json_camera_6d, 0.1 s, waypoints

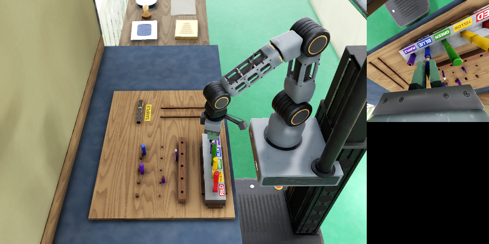R 108 45 1236, 1 68 73, -25 71 -66, 12. Base. Camera 1088, -1 -68 -73
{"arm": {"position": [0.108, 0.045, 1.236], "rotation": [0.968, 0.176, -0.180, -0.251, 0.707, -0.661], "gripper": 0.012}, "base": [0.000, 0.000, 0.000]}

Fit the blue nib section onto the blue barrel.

{"arm": {"position": [0.108, 0.053, 1.245], "rotation": [0.966, 0.185, -0.183, -0.260, 0.709, -0.656], "gripper": 0.008}, "base": [0.000, 0.000, 0.000]}
